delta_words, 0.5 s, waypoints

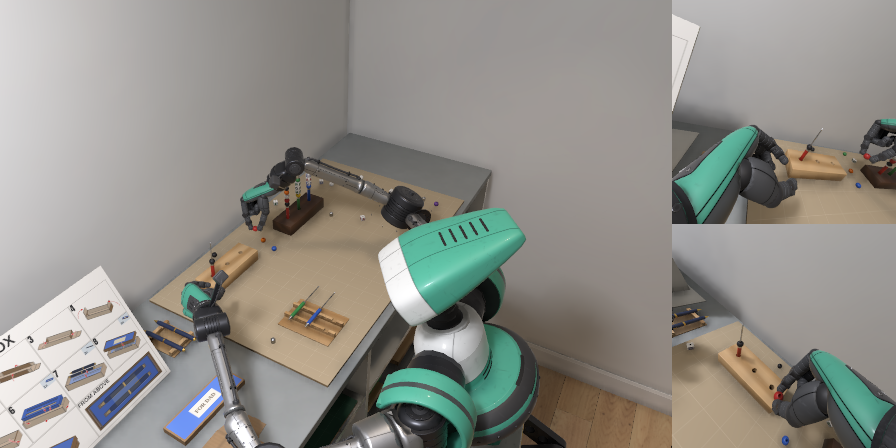R -218 946 1303, -5 98 -20, -97 0 25, 3, tips 14 33 125, 16 57 126, 6 44 64, -10 41 58, -21 41 53. L -293 965 1067, 27 50 82, 93 9 -36, 11, tips 15 -28 125, 15 -66 125, 6 -43 74, -10 -41 66, -22 -39 60. Base. Camera 1092, 0 58 81, 100 -1 0

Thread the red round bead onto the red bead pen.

R left 79 up 41 near 57 cw 14 close 3t502511497i501491497m500500501r499501499l501499501 L right 0 tipright 1 close 1t500500500i500500501m501500499l501500499 B500499500
